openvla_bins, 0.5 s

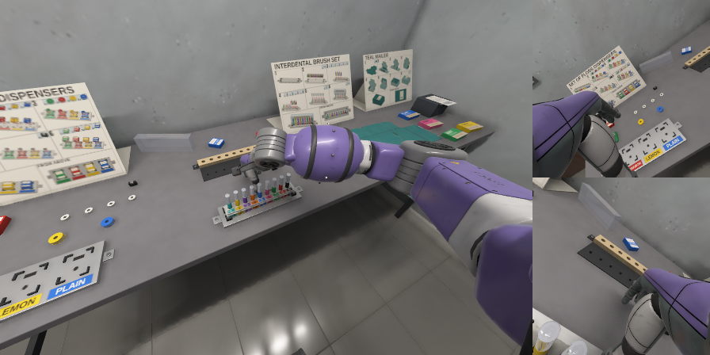R -49 16 574, -1 71 70, -43 -64 64, 52, tips 15 0 124, 15 90 126, 7 44 74, -10 41 66. L -439 80 88, 0 71 70, 43 63 -64, 96, tips 15 12 123, 21 -106 124, 4 -106 125, -13 -107 122. Base. Head -25 45. Camera 441, 0 -71 -70

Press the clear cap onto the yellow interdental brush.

126 89 94 128 128 128 72 128 140 128 128 118 128 128 128 128 128 128 128 128 128 128 128 128 128 255 128 128 128 128 128 128 128 128 128 128 128 128 128 128 128 128 128
